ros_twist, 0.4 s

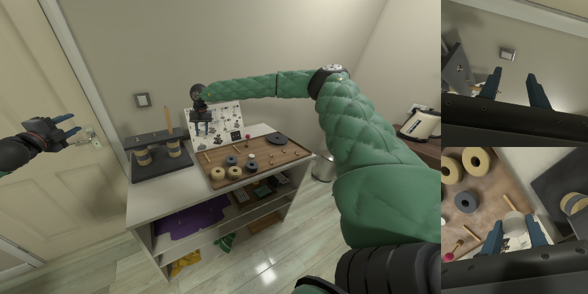R 841 -208 1073, 0 0 -100, 33 94 0, 39. L 840 297 1220, 90 -43 0, 0 0 100, 44. Base. Head -22 34. Camera 146 -32 1466, 76 -31 -57, -38 -93 0

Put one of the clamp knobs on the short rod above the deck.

right_twist: {linear: {x: 0.045, y: 0.230, z: 0.045}, angular: {x: 0.01, y: 0.00, z: 0.55}}
right_gripper: {position: 0.029}
left_twist: {linear: {x: 0.000, y: 0.001, z: 0.000}, angular: {x: 0.00, y: 0.00, z: 0.00}}
left_gripper: {position: 0.044}
cmd_vel: {linear: {x: 0.000, y: 0.000}, angular: {z: 0.000}}
head: {pan: 0.00, tilt: 0.00}
